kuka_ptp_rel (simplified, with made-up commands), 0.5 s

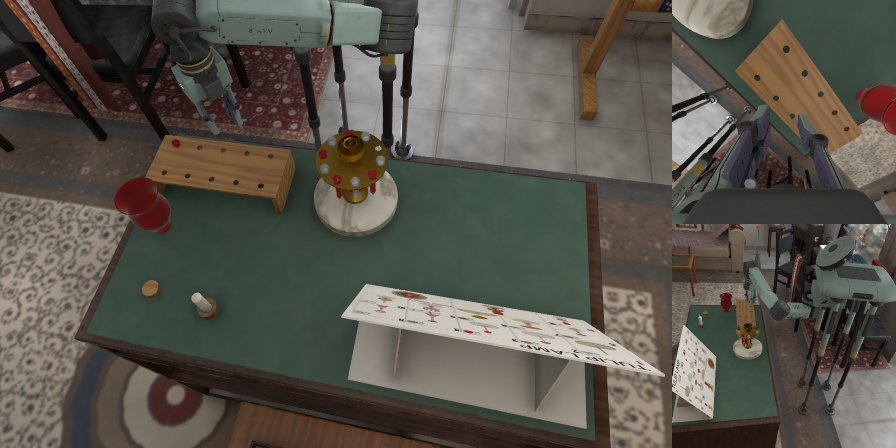R joints -55 112 66 107 61 105 61, 638 -34 214, 0 0 -100, 85 -53 0, 36. Torso joints 610. Base. Camera 1121 472 920, -41 -25 -88, -37 93 -9

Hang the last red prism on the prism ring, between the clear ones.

PTP_REL {A1 17.00, A2 -1.06, A3 5.71, A4 -3.04, A5 3.83, A6 -3.21, A7 6.54}
